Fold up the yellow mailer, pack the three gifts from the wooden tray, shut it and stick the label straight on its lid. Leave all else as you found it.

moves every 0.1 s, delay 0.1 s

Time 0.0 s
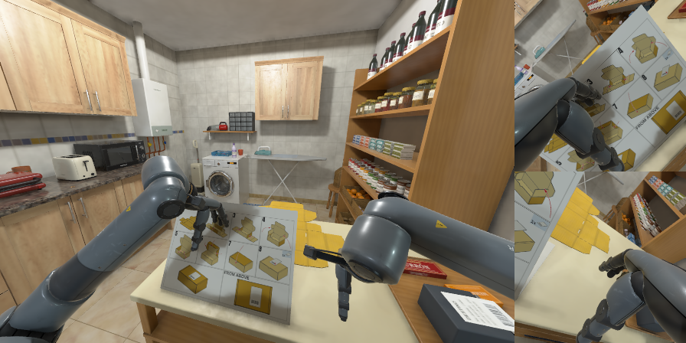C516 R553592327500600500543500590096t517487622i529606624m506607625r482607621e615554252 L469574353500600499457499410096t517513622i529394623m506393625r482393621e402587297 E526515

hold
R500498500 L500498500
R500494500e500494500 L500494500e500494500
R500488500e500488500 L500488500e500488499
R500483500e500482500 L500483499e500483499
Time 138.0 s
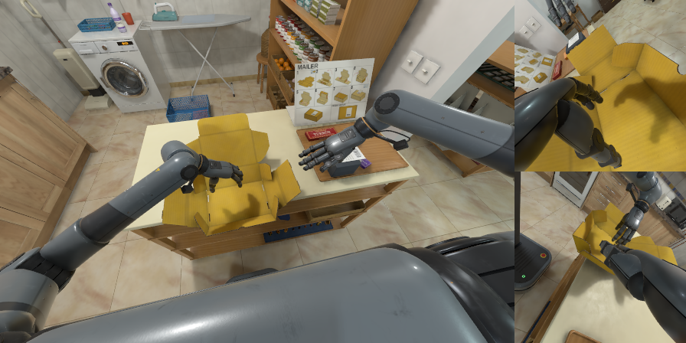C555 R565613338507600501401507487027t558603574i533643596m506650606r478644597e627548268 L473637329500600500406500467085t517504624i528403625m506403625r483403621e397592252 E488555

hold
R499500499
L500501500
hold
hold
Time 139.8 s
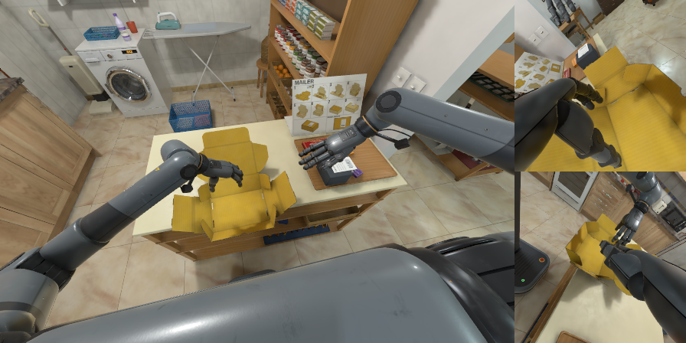C555 R565612337507600501401507487027t558603574i533643596m506650606r478644597e627547267 L473636329500600500406500467085t517504624i528403625m506403625r483403621e397592252 E488555

hold
hold
hold
hold
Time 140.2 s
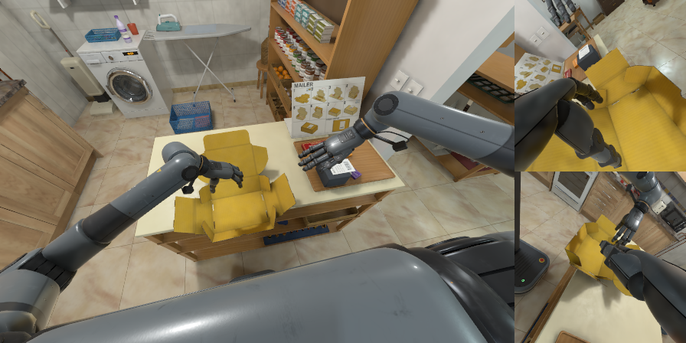C555 R565614338507600501401507487027t558603574i533643596m506650605r478644597e627547268 L473638329500600500406500467085t517504624i528403625m506403625r483403621e398593252 E488555

Ri500499501
Rt501499501i499490509m500499500r500499501
Rt504497502i496468516m500480511r501488509
Rt508495502i495449510m500454512r504464516
Rt508494504i496454499m500443502r505446509
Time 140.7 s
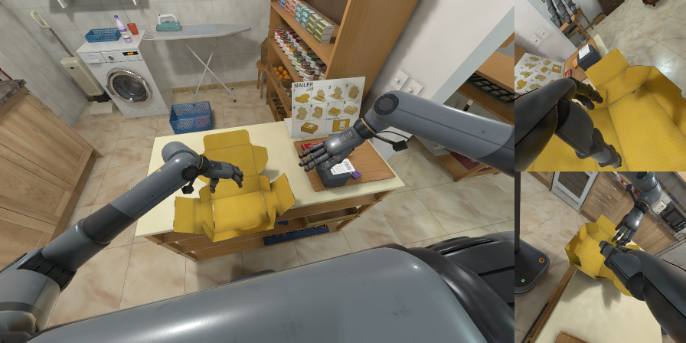C555 R565614338507600501401507487018t559602575i532629607m506644611r479640601e627547268 L473638329500600500406500467085t517504624i528403625m506403625r483403621e398593252 E488555

Ri498474494r504455500
Rt502497503i499491497r502473492
Ri500496498m500494496r501489495
hold
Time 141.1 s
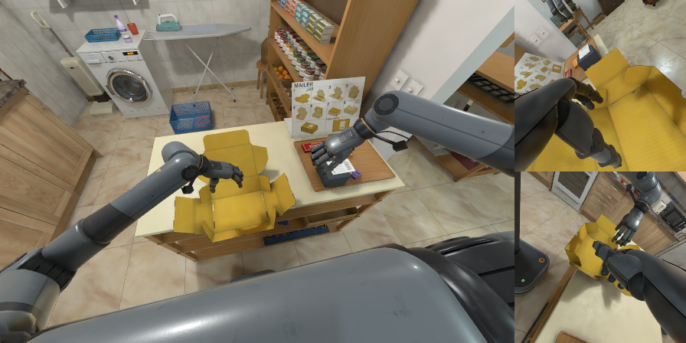C555 R565614337507600501401507487000t567596579i527584606m506588613r484583608e627547268 L473638329500600500406500467085t517504624i528403625m506403625r483403621e398593252 E488555

R496503499i499493495m500492494r501493495 L496503500t500498500i500503500m500503500r500503500
R482515495500499501500i500493495m500493495 L481514500499502502500t500492500i499509500m500509500r501508500
R467526491500497502500t499500500i500494496m500493496r500494496 L466525500498504503500t500490500i499512500m500512500r501512500
R461530490500496502500i500495497m500494497r500495497 L462526501496505502500t500490500i499511500m500512500r501512500
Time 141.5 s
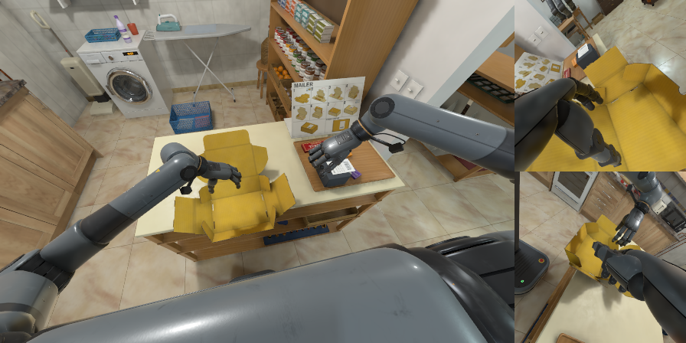C555 R562617337506600501401506486000t567595579i527577601m506580607r485574602e626550269 L470641329498600499405498468078t517501624i528407625m506407625r483406621e397592252 E488555

R460531490500496502500t500499500i500498501m500497501r500497500 L464523503492504501500t500491500i499511500m500512500r501512500
R460532489500497503500 L468517505488503499500t500491500i500505500m500505500r500505500
R462532490500497503500r500500502 L473512507485503498500t500491500i500505500m500505500r500505500
R463532491500497502500t501500500 L475509508483502497500t500499500m500502500r500503500
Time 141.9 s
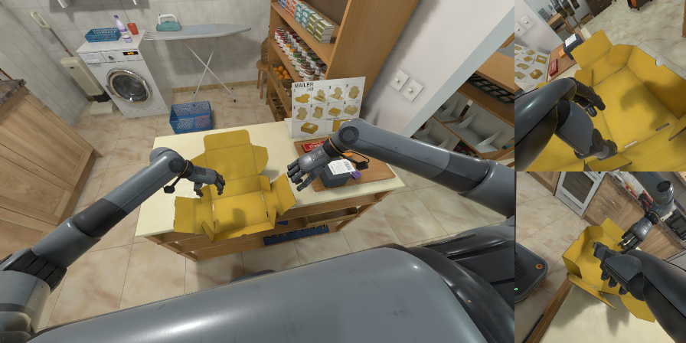C555 R545631332503600500402503481000t566595579i527573601m506575607r485570601e623564274 L454651330497599488403494475052t517489624i527420625m506421625r485421621e396590253 E488555

R463533492500498502500 L477508508484502497500t501487498i499512499m500507499
R463534494 L486504504491501498500t500498500i500502500m500501500
R466532495500499501500 L496501501t500490498i500505499m500503499
R481518496 Lt499503500i500496500m500498500
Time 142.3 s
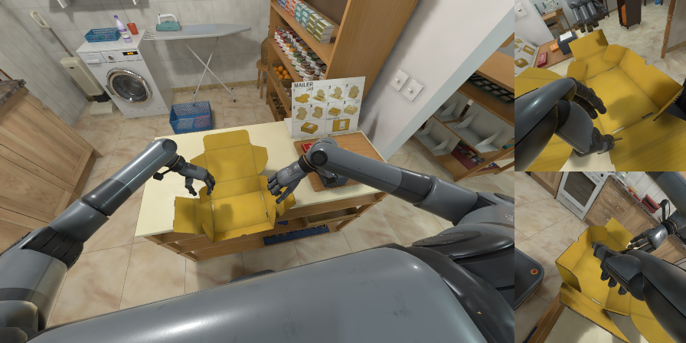C555 R528646328501600500403501477000t567595579i527573601m506575607r485570602e615579279 L445654331501595468402494479036t517479623i526428624m506426624r485423621e399588261 E488555

L501499499500500501500t500503500
R501500499
hold
hold
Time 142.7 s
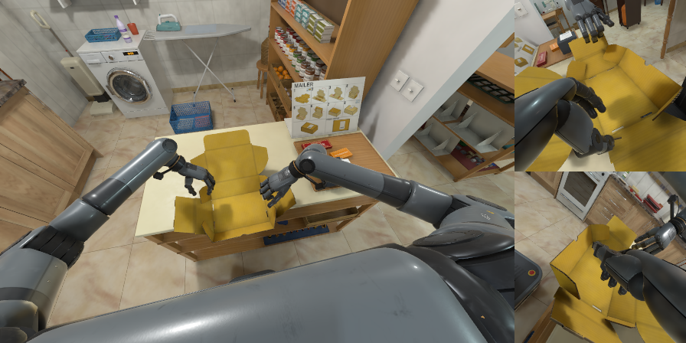C555 R523650327500600500403500477000t567595579i527573601m506575607r485570602e612584280 L445654332501595467403493479041t517481623i526425624m506424624r485423621e400588262 E488555

hold
L499500500
L499499499
hold
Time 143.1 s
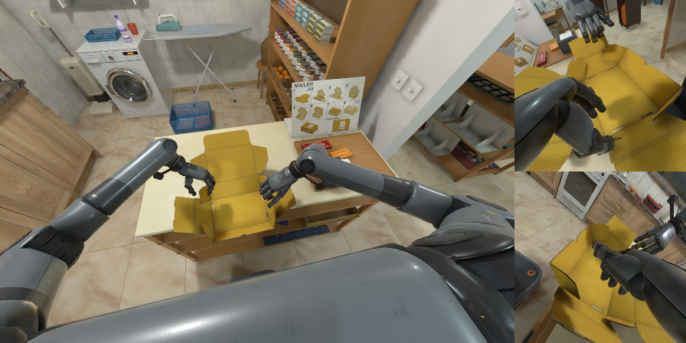C555 R523650327500600500403500477000t567595579i527573601m506575607r485570602e612584280 L445654332501595467403493479041t517482623i526425624m506424624r485423621e400588262 E488555

hold
hold
R497506502 L498508502498500500500
R495511504 L496515504497501501500
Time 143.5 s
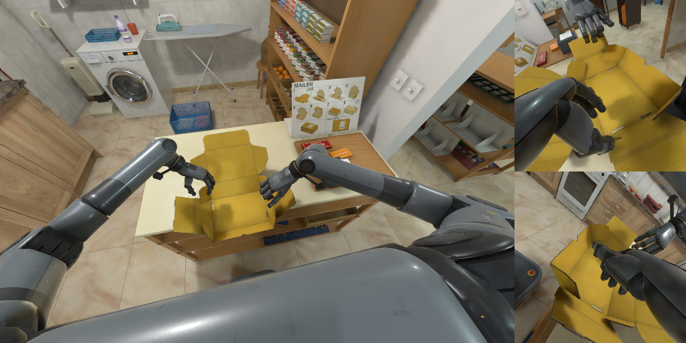C555 R523650327500600500403500477000t567595579i527573601m506575607r485570602e612584280 L445654332500595467403493479041t517482623i526425624m506424624r485423621e399588262 E488555

R496509503 L497518503497501501500
R499503502 L499517502
L501515500
L501513499
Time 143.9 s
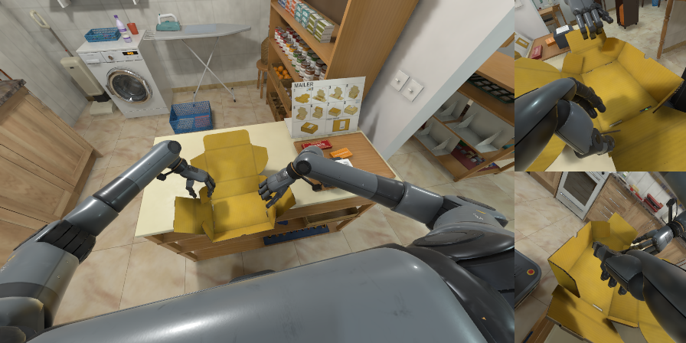C555 R521654328500600500403500477000t567595579i527573601m506575607r485570602e610586281 L444661332500593464402492480041t517482623i526425624m506424624r485423621e404590265 E488555

L500513499
L501512500
L501507501
hold
